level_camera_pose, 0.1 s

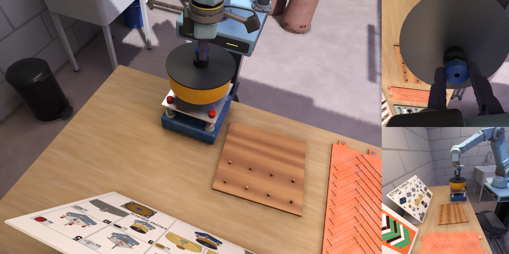R 36 355 452, 0 100 0, -2 0 100, 29. Base. Camera 605, 2 82 58, 100 -3 0
R509589363500600500498500600029 B500500500

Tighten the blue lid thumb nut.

R507589364500600500545500589000
